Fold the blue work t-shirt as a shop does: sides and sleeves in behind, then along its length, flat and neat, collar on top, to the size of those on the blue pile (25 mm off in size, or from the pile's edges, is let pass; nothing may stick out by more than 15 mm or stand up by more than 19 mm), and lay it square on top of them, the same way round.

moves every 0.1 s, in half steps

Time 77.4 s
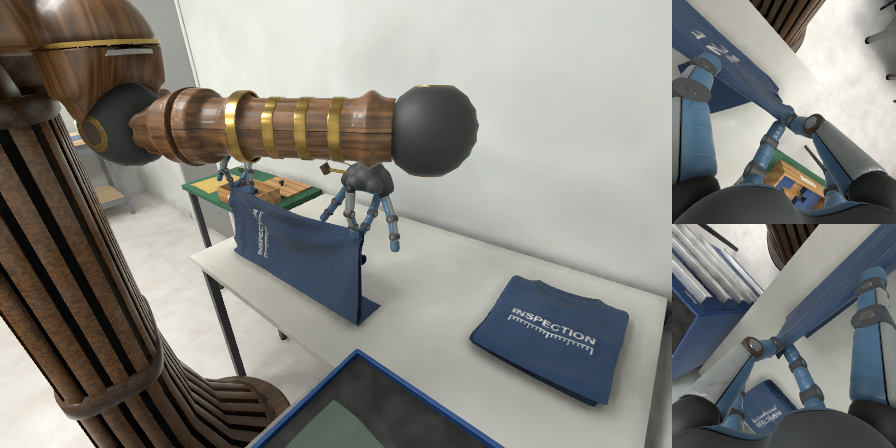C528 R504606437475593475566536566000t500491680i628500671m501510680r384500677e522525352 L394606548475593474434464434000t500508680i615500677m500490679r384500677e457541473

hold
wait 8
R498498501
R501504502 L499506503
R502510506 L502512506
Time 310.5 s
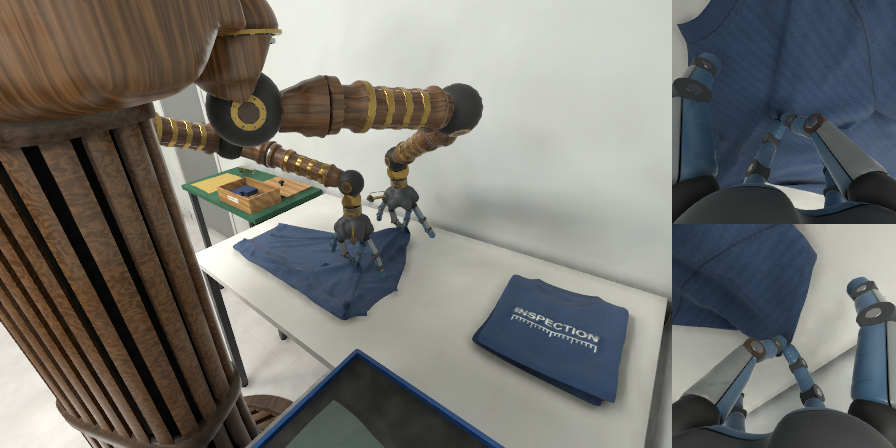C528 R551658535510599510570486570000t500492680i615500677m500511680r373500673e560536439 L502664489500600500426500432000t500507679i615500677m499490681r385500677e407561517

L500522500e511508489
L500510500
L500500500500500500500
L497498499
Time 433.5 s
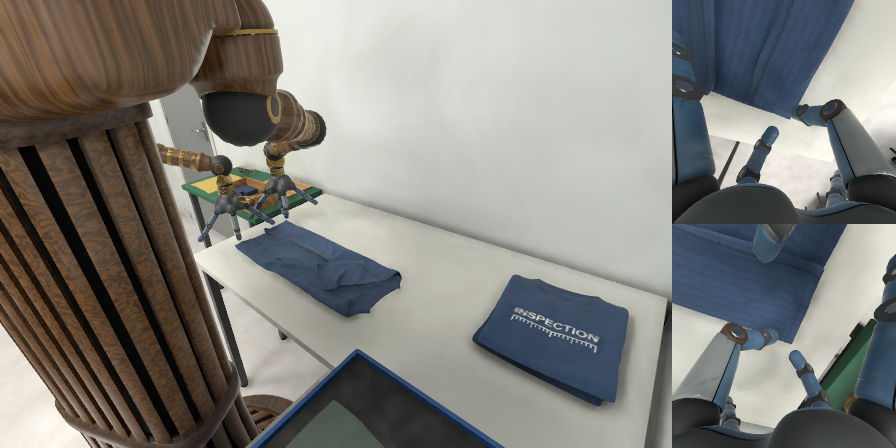C528 R428660586502600495466505594030t500475679i646500657m500525678r354500657e473553503 L386660546502600495534495406030t500525679i644500659m500475679r357500660e290552529

R497528497e454516500 L503530501497500499500
R494530496 L502532499
R496532495500500500500 L501530497
R498526496 L503526497
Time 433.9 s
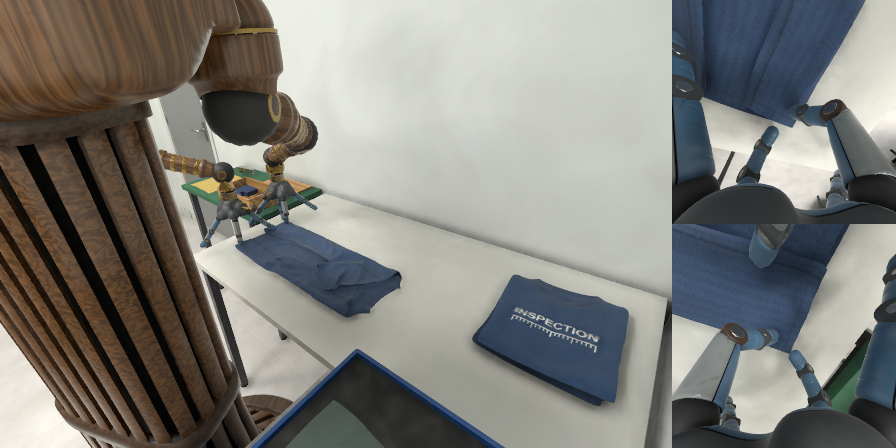C528 R427667587502600494466507594030t500475679i646500657m500525678r354500657e466557502 L386667547502600494534493406030t500525679i644500659m500475679r357500660e291556528

R498518496500500500500 L502520499500500500500
R500508496
R500500496 L501502497
hold
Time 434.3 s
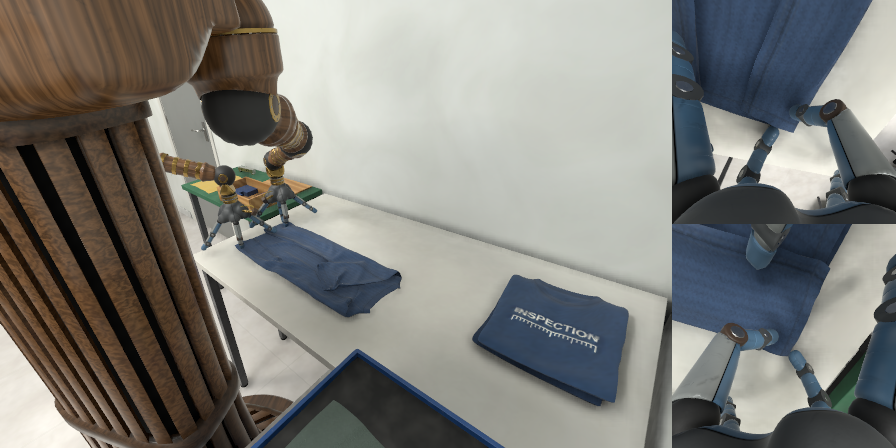C528 R427670587502600493466507594029t500475678i646500657m500524678r354500657e463559502 L386670547502600493534493406029t500525679i644500659m500476678r357500660e292558528

hold
Rt500502500m500498500 Lt500497500i502500498m500502501r497500497
Rt500504500m500496500 Lt500495500m500504501
Lt500495500
Rt500504500m500496500 Lt500495500m500505500
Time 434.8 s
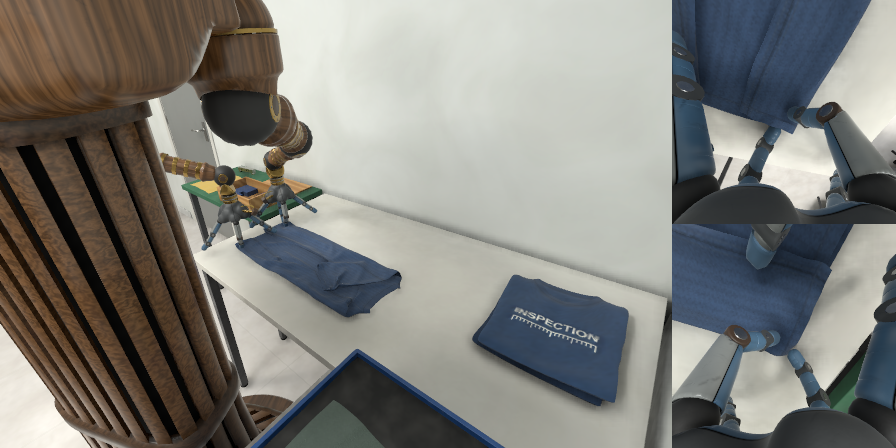C528 R427670587503600494466507594023t500479678i646500657m500521679r354500657e463559502 L386670547502600494534493406021t500520679i644500660m500480679r358500661e292558528

Rt500504500m500496500 Lt500495500m500505500
Rt500504500m500496500 Lt500495500m500505500
Rt500504500m500495500 Lt500495500m500505500
Rt500504500m500495500 Lt500495500m500505500
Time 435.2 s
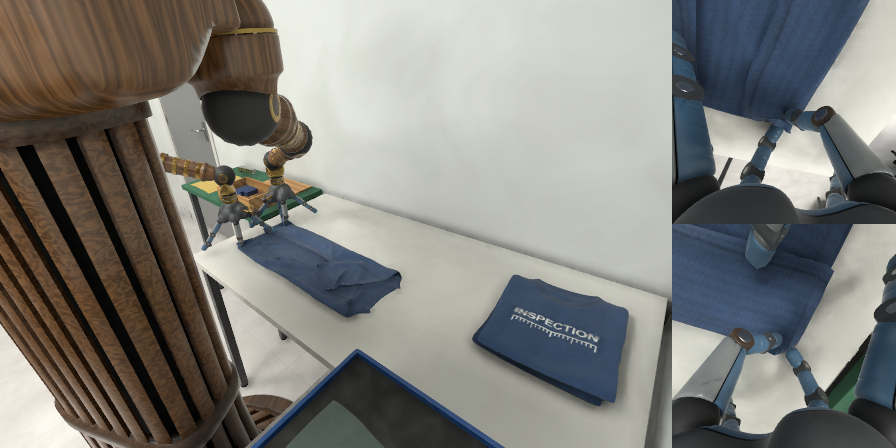C528 R427670587503600493466507594014t500483679i646500657m500517679r354500657e463559502 L387670547503600493534493406010t500514679i644500660m500485679r358500661e292558528

Rt500504500m500495500 Lt500495500m500505500
Rt500504500m500495500 Lt500500499m500506500
Rt500505500m500495500 Lt500501499m500507499
Rt500505500m500494500 Lm500508499
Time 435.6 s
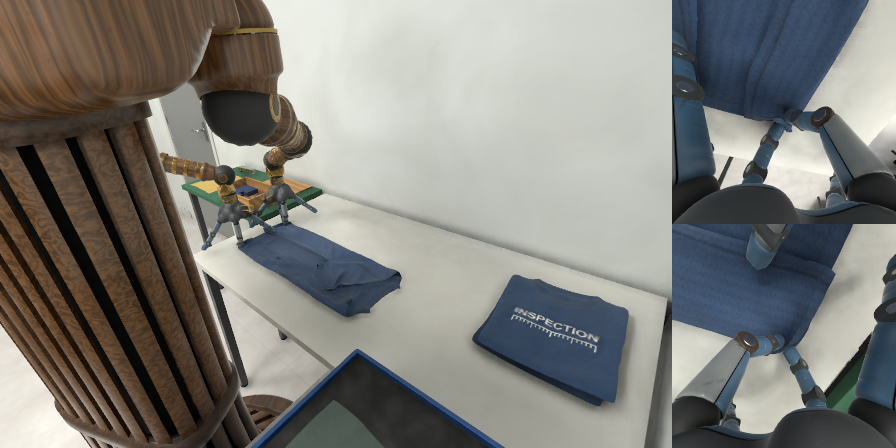C528 R427670587503600493466507594004t500488679i646500657m500512680r354500657e462559502 L386670547503600494534493406006t500515679i644500660m500489680r358500661e292558528

Rt500505500m500494499 Lm500508501
Rt500505500m500492501 Lt500495498i502500498m500510497
R502502495t500500499m500492500 Lt500484492i499500501m501520486r499500499
Rt500502499m500491499 Lt500476486i495500504m501530474r503500503
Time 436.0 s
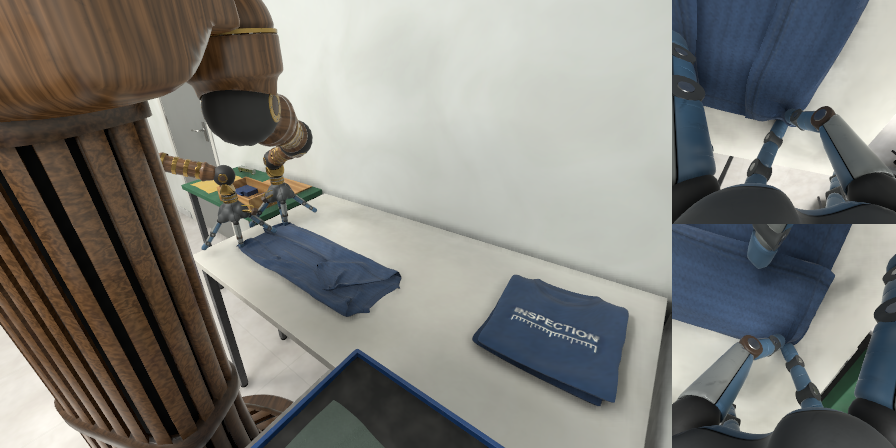C528 R427669587502600494466507594000t500489681i646500657m500508682r354500657e463559502 L386670547502600494534493406002t500515679i643500660m499494681r358500661e292558528

Rt500513493i497500503m500483490r502500502 Lt500474484i492500506m501534471r507500505
Rt500522487i493500506m500472480r506500505 Li491500507m501534473r508500506
Rt500529481i492500506m500463470r509500508 Lt500477485i492500506r508500506
Ri492500506m500462471r509500507 Li492500505r508500505
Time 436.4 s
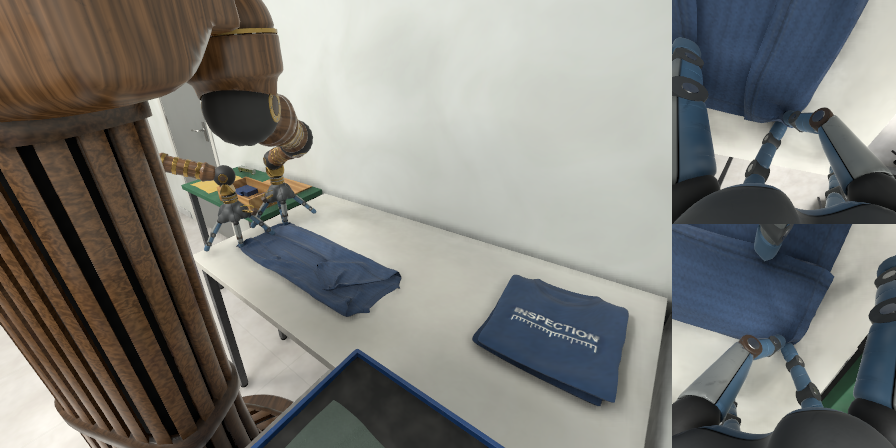C528 R427670587502600494466507594000t500490680i639500663m500508682r360500663e463559502 L386670547503600494534493406001t500512678i633500668m499492680r367500668e292558528

Rt500527482i492500506r508500506 Li493500504r507500505
Ri492500505r508500506 Li495500503r504500502
Ri492500505r508500505 Li493500504r504500502
Ri492500505r508500505 Li493500504r501500501
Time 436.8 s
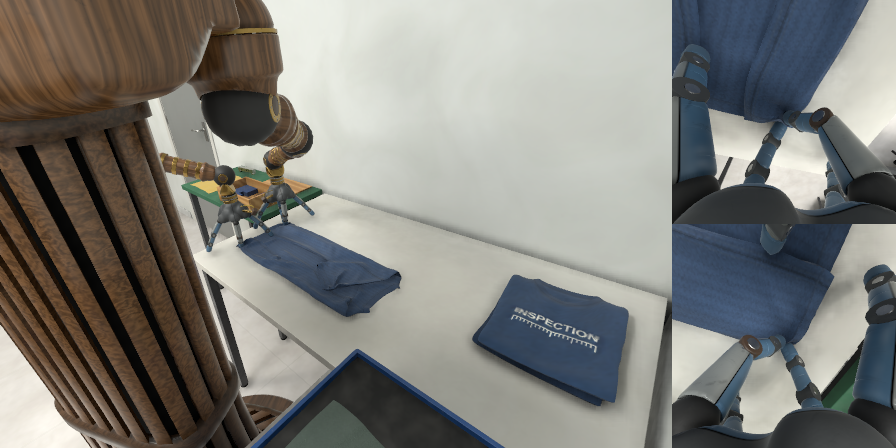C528 R427670587502600494466506594000t500490680i630500669m500508682r370500670e463559502 L386670547503600494534493406001t500512678i625500673m499492680r374500673e292558528

Ri492500505 Lr504500502
Ri492500505r507500504 Li496500502
Ri491500504r506500503 Li497500501r498500499
Ri492500504r506500503
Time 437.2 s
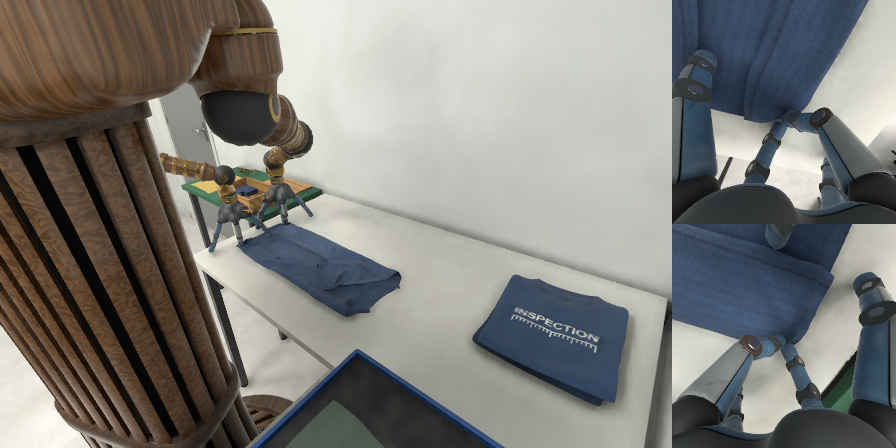C528 R427670587502600494466506594000t500490680i620500675m500508682r378500674e463559502 L386670547503600494534493406001t500512678i619500676m499492680r379500676e292558528

Ri494500503r504500502 Li497500501
Rr504500502 Li497500501
Rr504500502
Rr503500501
hold
R502502495r502500500 L499500498
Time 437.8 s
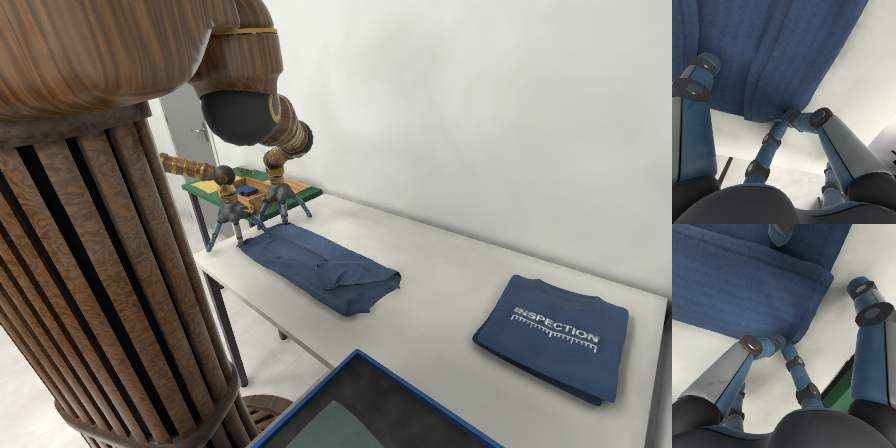C528 R427670587502600494466506594000t500490680i616500677m500508682r384500677e463559502 L386670547503600494534493406001t500512678i616500677m499492680r373500672e292558528

R501494493 L501494497e504494505
R503484492 L503484497e503488507
R505474491 L504472494e500484506
R505466491 L503466492503500501500
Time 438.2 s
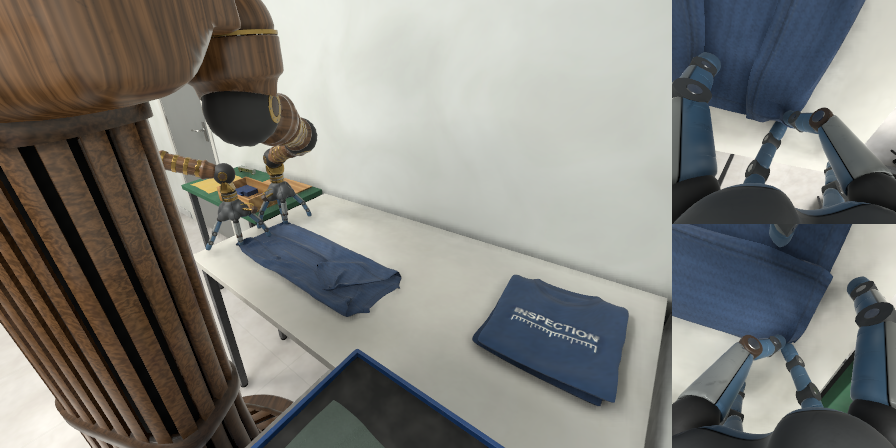C528 R427668587503600494466507594000t500490680i616500677m500508682r385500677e467557502 L387668547502600493534493406000t500512678i616500677m499492680r373500672e292556529

R503462492503500501500 L504464494
R503464492 L504464494
R506470493 L502470495
R502476495e501486502 L502478495
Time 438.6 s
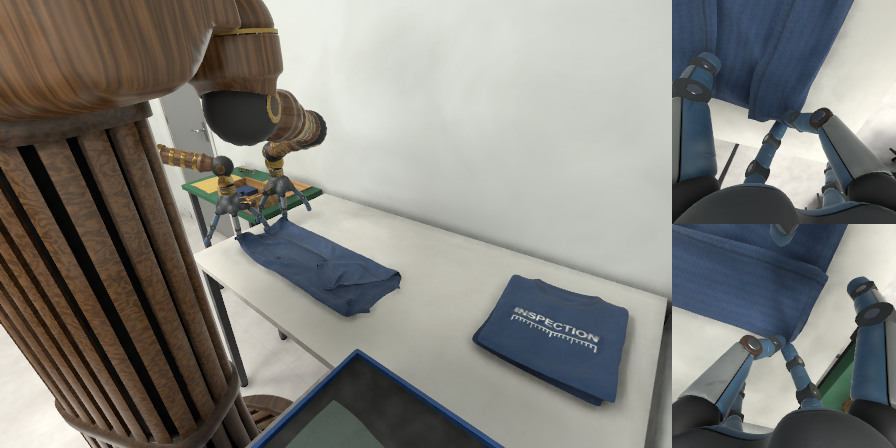C528 R428660585502600495466505594000t500490680i616500677m500508682r385500677e474553503 L387660546502600495534494406000t500512678i616500677m499492680r373500672e290552529

R500486496 L503488497
hold
hold
hold
hold
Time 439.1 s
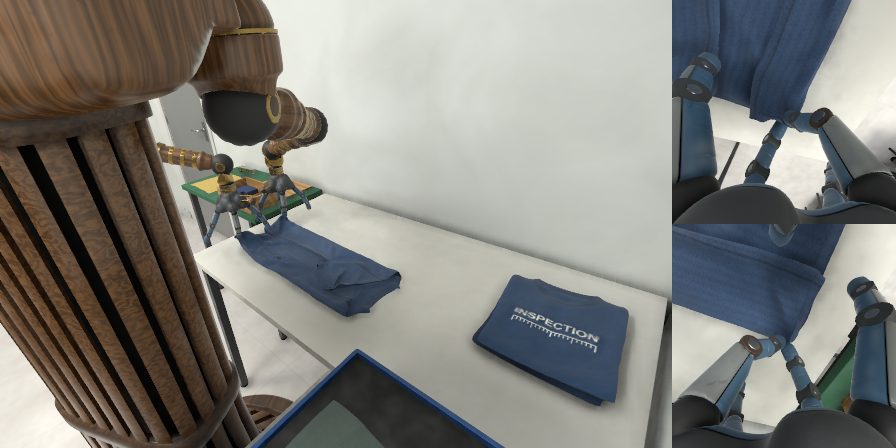C528 R428658585502600495466505594000t500490680i616500677m500508682r385500677e475551503 L387658545502600495534494406000t500512678i616500677m499492680r373500672e290551529

hold
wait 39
R507478495503500501500 L506478493503500501500
R512458493 L510458487505500502500e505474511
R520446492503500503500 L515448483
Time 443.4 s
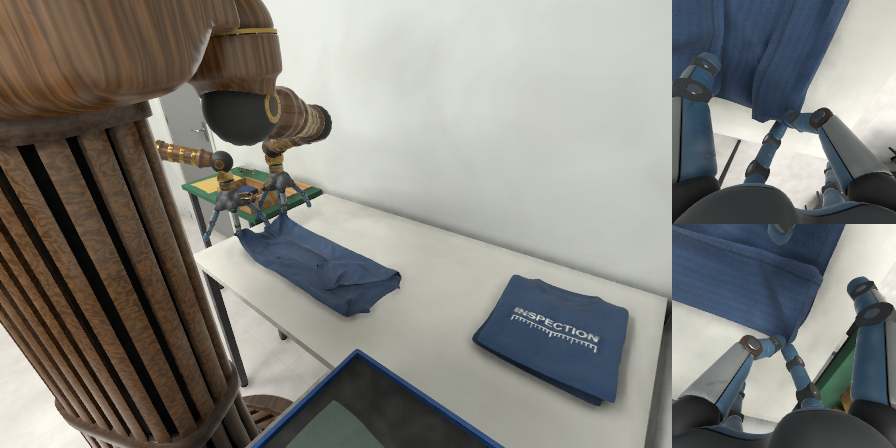C528 R429654585502600496466504594000t500490680i616500677m500508682r385500677e479548503 L388654545502600496534496406000t500512678i616500677m499492680r373500672e291549530

R523444488503500503500 L516446480503500501500
R526444485503500501500e545468494 L518444480503500503500
R525442483503500501500e543464495 L519442477503500503500
R528440480503500501500e546466491 L522442474503500501500
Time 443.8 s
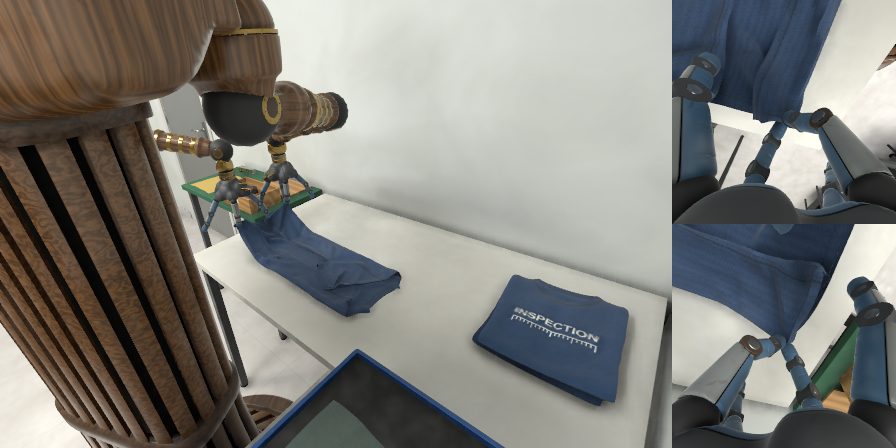C528 R434642582501600499466501594000t500490680i616500677m500508682r385500677e492540501 L392642541500600499534499406000t500512678i616500677m499492680r373500672e292543532

R531440476e548468486 L527442471
R533440471e548470484 L532442467
R537442465e551470481 L535440464
R542440461e555466477 L541440459
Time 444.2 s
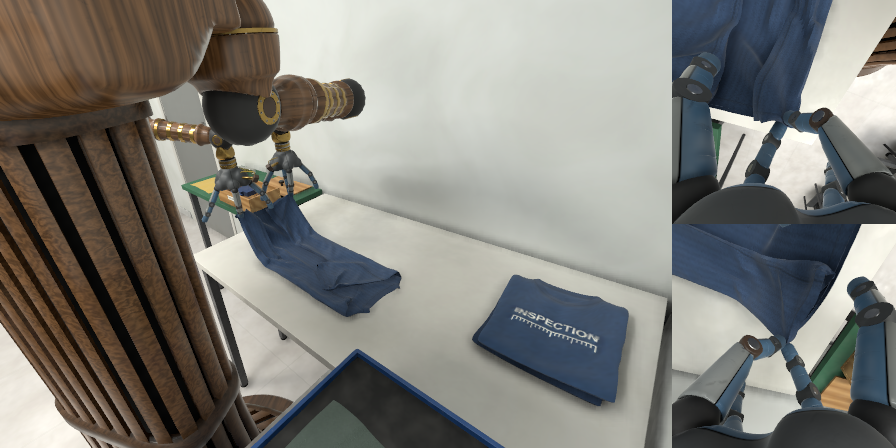C528 R441629577501600501466499594000t500490680i616500677m500508682r385500677e505532497 L398629534501600500535500406000t500512678i616500677m499492680r373500672e296537536

R546442455e556466474 L545442453
R551442451e560468468 L550444449
R556446446e563470463 L554448447
R557456444 L555456445
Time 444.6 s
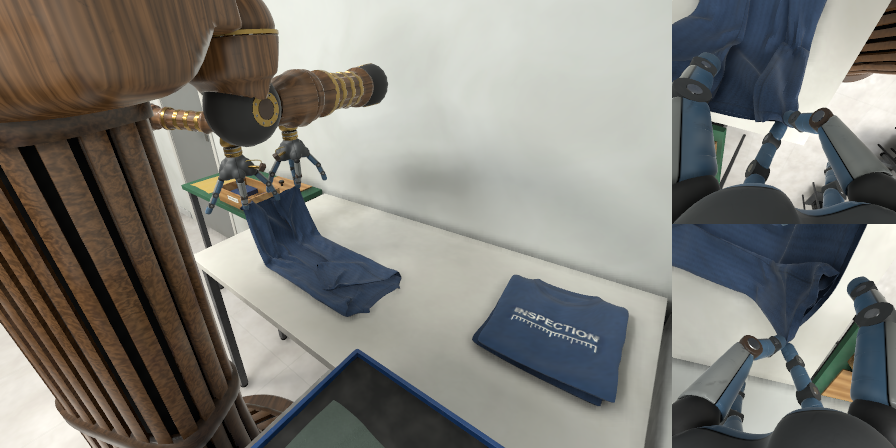C528 R450618568501600501466499594000t500490680i616500677m500508682r385500677e520524489 L407618525500600500535500406000t500512678i616500677m499492680r373500672e307533540

R557460446e558476458 L556462442e570488523
R557466444e558478456 L557466444
R558470441e555478451 L556468442
R558474441e555482449 L558472441
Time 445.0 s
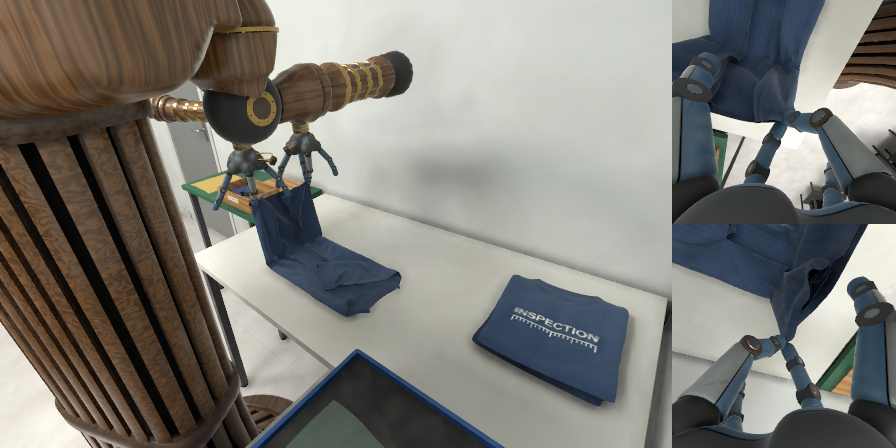C528 R464609554500600501466499594000t500490680i616500677m500508682r385500677e533518478 L421609511500600500535500406000t500512678i616500677m499492680r373500672e323530545

R559476439e555488445 L559476439
R559476439e550486444 L559478439
R559482439e548488443 L557482439
R557488439e546488439 L557488439
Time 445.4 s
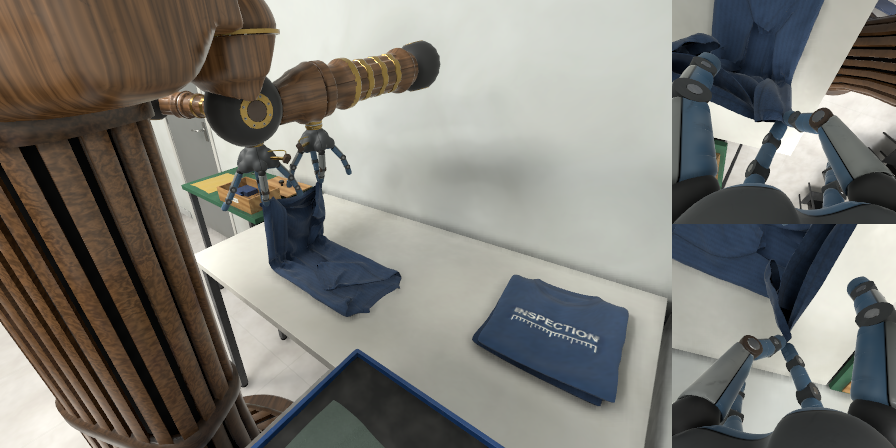C528 R477605541500600501466499594000t500490680i616500677m500508682r385500677e546514465 L434605498500600500535500406000t500512678i616500677m499492680r373500672e342529547

R552490443e540492444 L552492443
R530494464e523498467 L530496464
hold
hold
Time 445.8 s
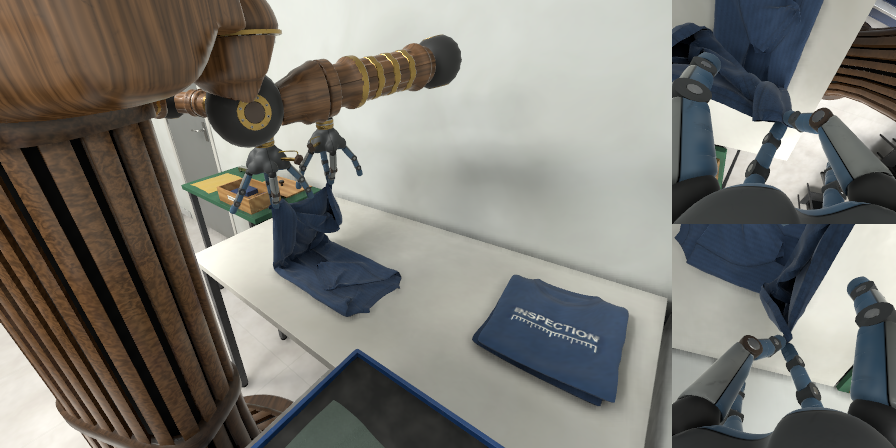C528 R485604533500600501466499594000t500490680i616500677m500508682r385500677e552512456 L442604490500600500534500406000t500512678i616500677m499492680r373500672e354530546

hold
hold
hold
L500498496
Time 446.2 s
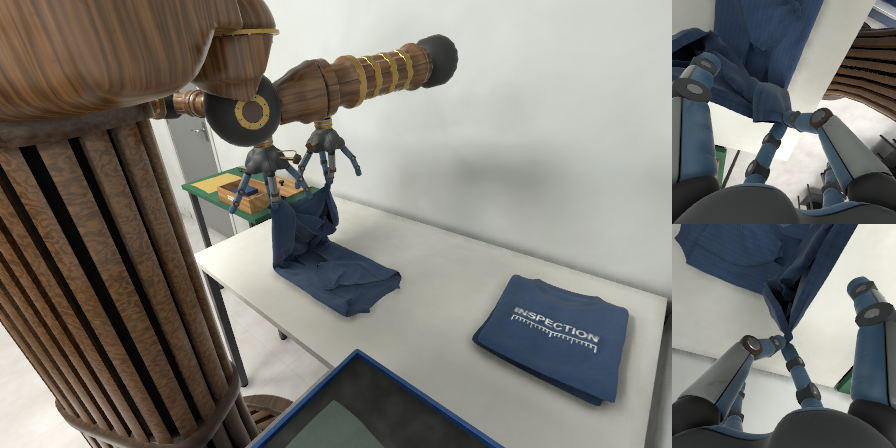C528 R484604533500600500466500594000t500490680i616500677m500508682r385500677e551512456 L441604491500600500534500406000t500512678i616500677m499492680r373500672e354530546

hold
hold
hold
hold
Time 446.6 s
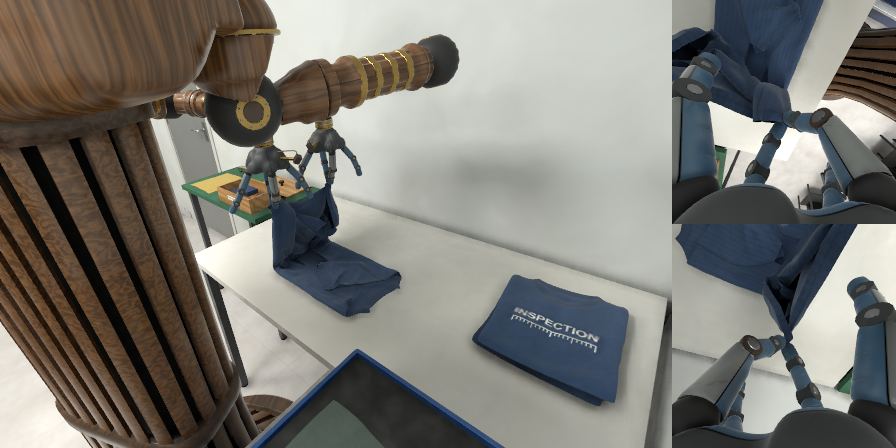C528 R484604533500600500466500594000t500490680i616500677m500508682r385500677e551512456 L441604490500600500534500406000t500512678i616500677m499492680r373500672e354530546

hold
hold
hold
hold
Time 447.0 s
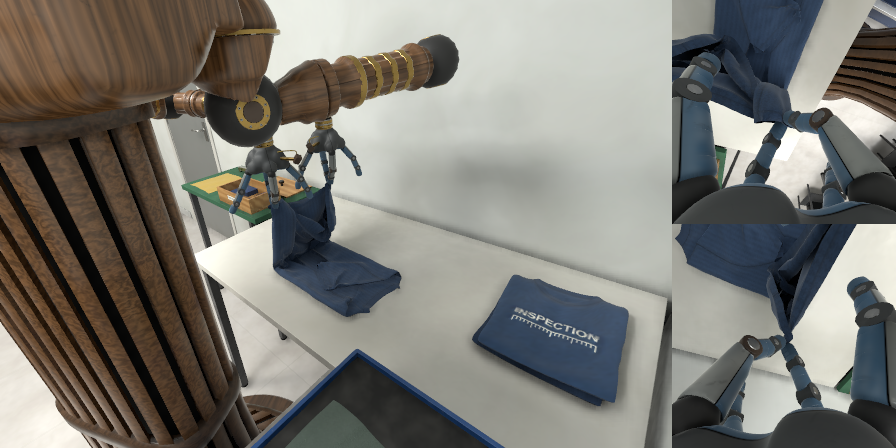C528 R484604533500600500466500594000t500490680i616500677m500508682r385500677e551512456 L441604490500600500534500406000t500512678i616500677m499492680r373500672e354530546

hold
R497498499
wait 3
R485498511 L485498511
R473500524 L473500524
R462502533 L462502533
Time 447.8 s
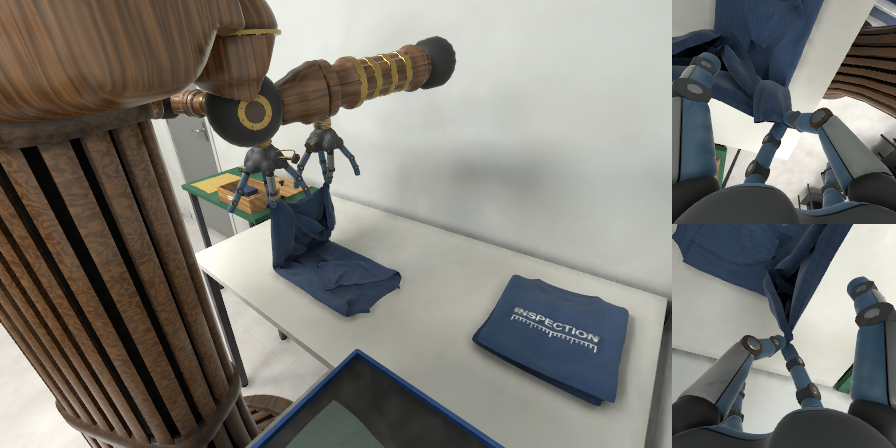C528 R482604536500600500466500594000t500490680i616500677m500508682r385500677e549513460 L439604493500600500534500406000t500512678i616500677m499492680r373500672e349530546

R457502537 L457504537
R452504542e461510551 L455506543
R451508544e455506553 L452508546
R448512548 L448512548e426498494
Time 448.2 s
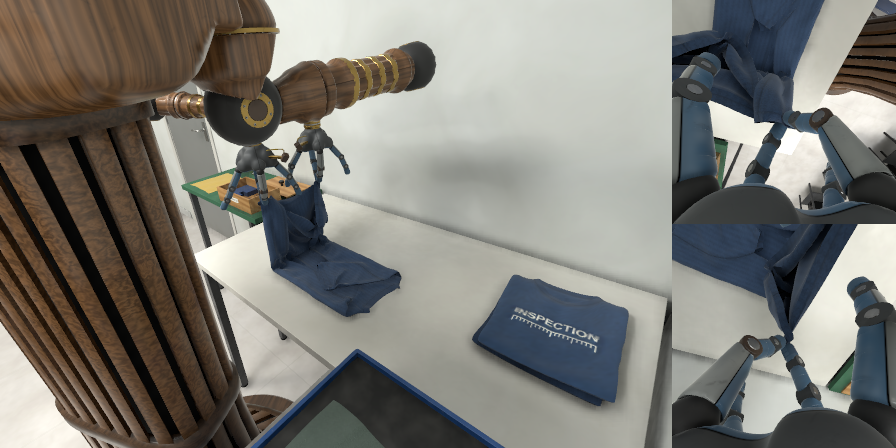C528 R474605544500600499466501594000t500490680i616500677m500508682r385500677e541515470 L431605502500600499534499406000t500512678i616500677m499492680r373500672e335531546

R445514551 L445516549e424498490
R444516552 L444516552503500501500e424502489
R444522552 L444522552e429506486
R444524552 L444524552e426506483
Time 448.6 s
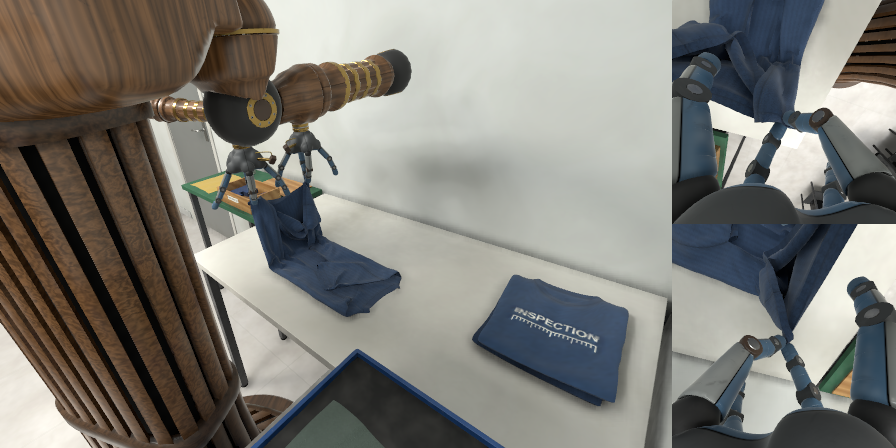C528 R461610558500600499466501594000t500490680i616500677m500508682r385500677e529518482 L418610515500600500534500406000t500512678i616500677m499492680r373500672e318531544

R444528552 L444528554e429510480
R445536551 L444538552e432512478
R445544551 L445546551e441518477
R447554550 L449552549e450520478
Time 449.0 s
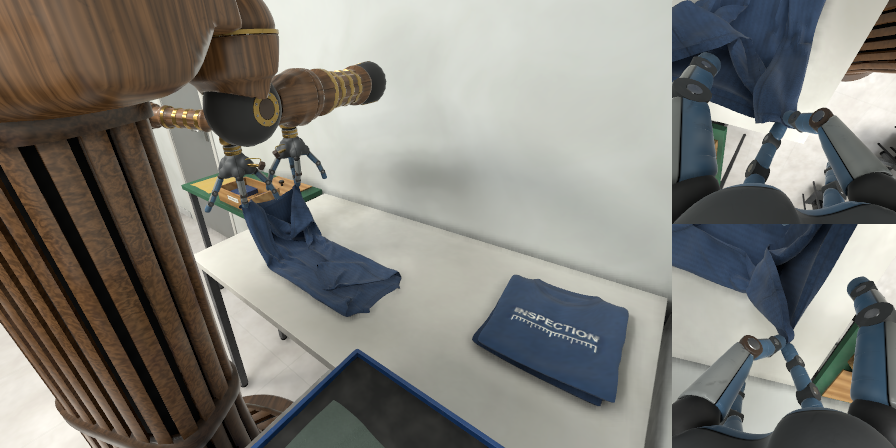C528 R448618570500600499466501594000t500490680i616500677m500508682r385500677e515525493 L405618527500600500534500406000t500512678i616500677m499492680r373500672e303533539

R450560547 L450558547e456524477
R456562540 L455562543e463526479
R461562536 L461562536e468526481
R467562531t500526483 L467560529e476526484
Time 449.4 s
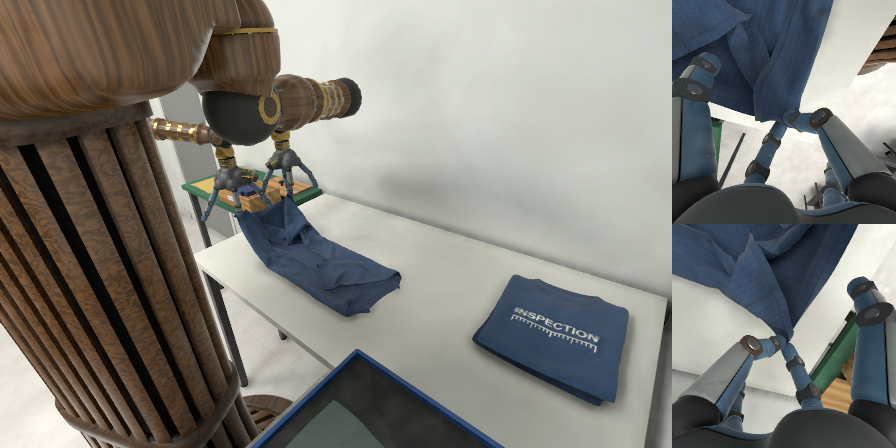C528 R438632580501600498466502594000t500490680i616500677m500508682r385500677e499534500 L395632537500600500534500406000t500512678i616500677m499492680r373500672e294539534

R472560527 L472558527e484526487
R478558520504500500500 L477558523e488532488
R481558517 L481556517e494530490
R484554513 L484554513e496528491
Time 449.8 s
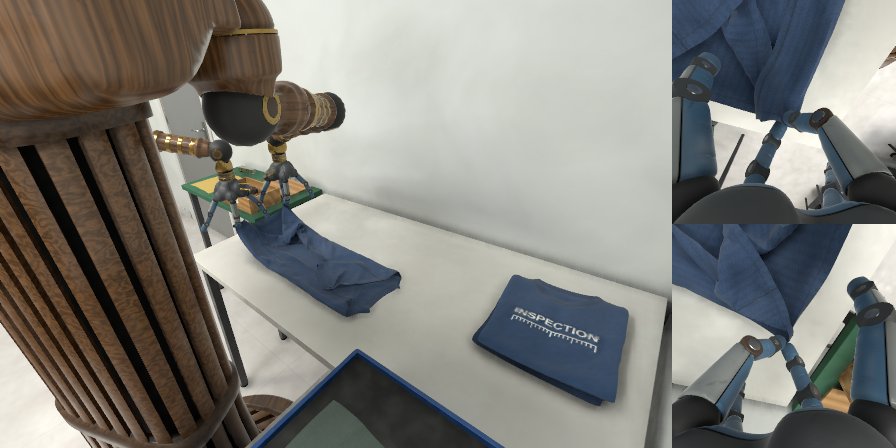C528 R432645585500600499466501594000t500490680i616500677m500508682r385500677e487543502 L390646542500600500534500406000t500512678i616500677m499492680r373500672e291545531

R487550510 L486550512e499526492
R490544506 L488544507e502522495
R493536503 L494534507
R496518500 L498518501
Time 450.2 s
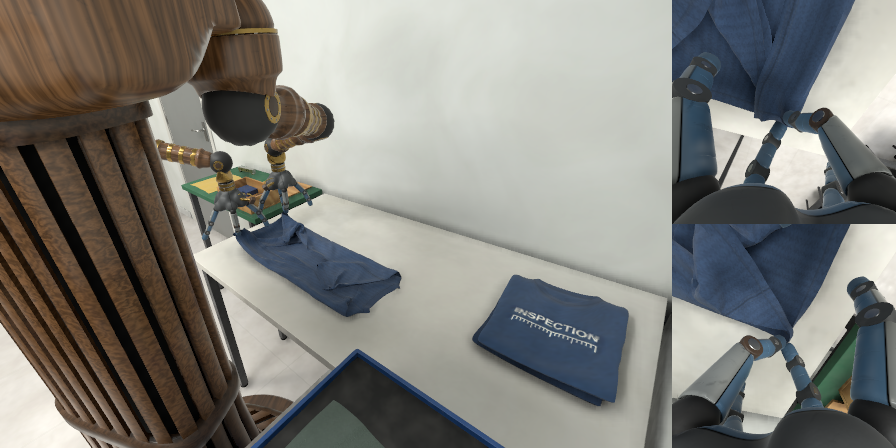C528 R430656588500600499466501594000t500490680i616500677m500508682r385500677e479549503 L387656545500600500534500406000t500512678i616500677m499492680r373500672e290549530

hold
hold
hold
R501498497
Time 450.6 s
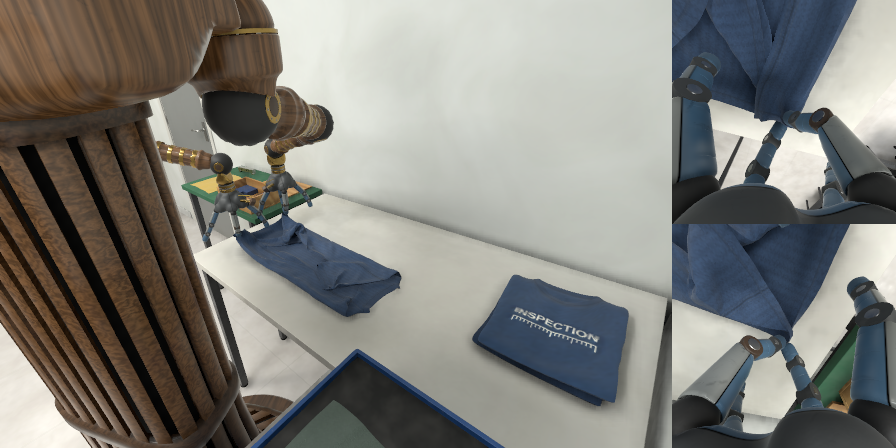C528 R429656588500600500466500594000t500490680i616500677m500508682r385500677e479549503 L387657545500600500534500406000t500512678i616500677m499492680r373500672e290550530

hold
hold
hold
R501506497 L499506498
R500514500 L498514501
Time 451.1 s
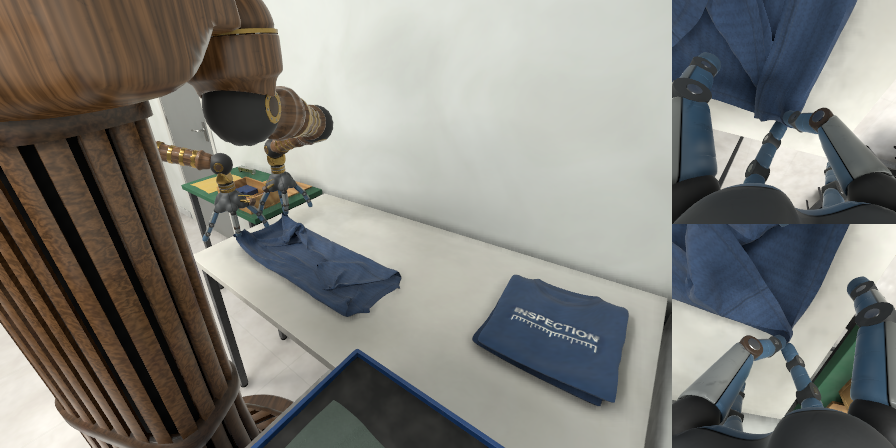C528 R429657588500600500466500594000t500490680i616500677m500508682r385500677e479550503 L387657545500600500534500406000t500512678i616500677m499492680r373500672e290550530

R498522501 L498522501
R498526501 L496526502
R498528501 L496528502
R499526503 L496528502
